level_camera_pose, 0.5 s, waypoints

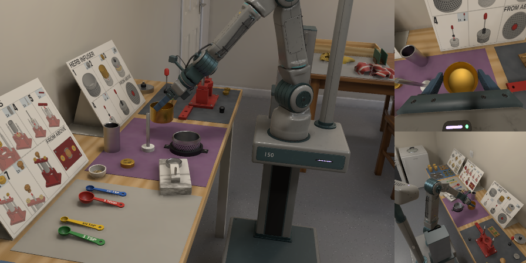R -105 527 1495, -66 73 18, 26 0 97, 84. Base. Camera 651, 2 39 92, 100 -4 0
R474632624434573518526500597084 B500500500

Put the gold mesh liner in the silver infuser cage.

R497630594432573499498500600074
